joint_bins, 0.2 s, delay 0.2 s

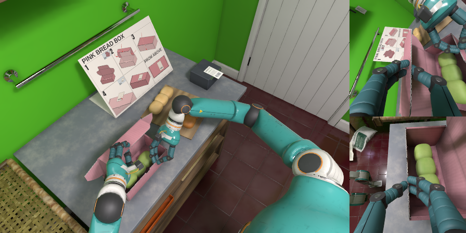R joints 79 51 -30 98 -88 82 -127, 543 -66 72, 0 62 -79, 100 0 0, 0, tips 0 -7 145, 12 7 146, -12 7 146. L joints 77 53 -28 114 -120 50 -141, 607 15 201, 57 -74 -35, -53 0 -85, 0, tips 0 9 145, 12 -4 145, -12 -8 147. Torso joints 342. Base. Camera 224 245 916, 37 -48 -79, -79 -61 0

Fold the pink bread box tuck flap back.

128 128 128 128 128 128 128 0 128 128 128 128 128 128 128 128 128 123 128 128 133 122 126 130 7 128 131 128 128 125 128 128 126 128 128 128 128 128
